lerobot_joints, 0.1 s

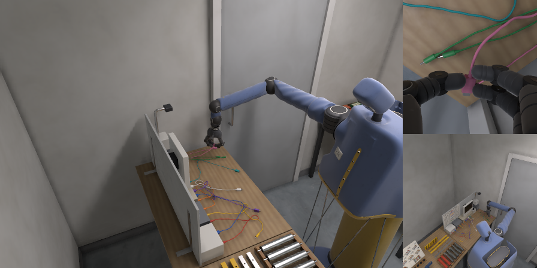R joints 85 77 -95 93 -81 -12 138, 656 -742 99, 3 -17 -99, 85 -52 12, 8, tips 0 -17 159, 15 11 159, -15 15 161. Torso joints 744. Base. Camera 1004 971 1389, -12 -82 -56, -99 17 -3
{"j1.pos": 85.2, "j2.pos": 76.8, "j3.pos": -95.2, "j4.pos": 92.7, "j5.pos": -81.0, "j6.pos": -11.8, "j7.pos": 137.8, "grip.pos": 5, "thumb_x.pos": 0.0, "thumb_y.pos": -17.3, "thumb_z.pos": 159.2, "index_x.pos": 15.2, "index_y.pos": 11.2, "index_z.pos": 159.4, "middle_x.pos": -15.2, "middle_y.pos": 14.8, "middle_z.pos": 160.8, "t1.pos": 744.3, "forward.pos": 0.0, "left.pos": 0.0, "turn_left.pos": 0.0}

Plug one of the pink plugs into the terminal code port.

{"j1.pos": 85.6, "j2.pos": 76.7, "j3.pos": -94.2, "j4.pos": 94.8, "j5.pos": -80.4, "j6.pos": -11.9, "j7.pos": 125.4, "grip.pos": 0, "thumb_x.pos": 0.0, "thumb_y.pos": -0.2, "thumb_z.pos": 148.5, "index_x.pos": 15.2, "index_y.pos": -1.5, "index_z.pos": 152.1, "middle_x.pos": -15.2, "middle_y.pos": -1.8, "middle_z.pos": 152.3, "t1.pos": 744.3, "forward.pos": 0.1, "left.pos": 0.2, "turn_left.pos": 0.0}
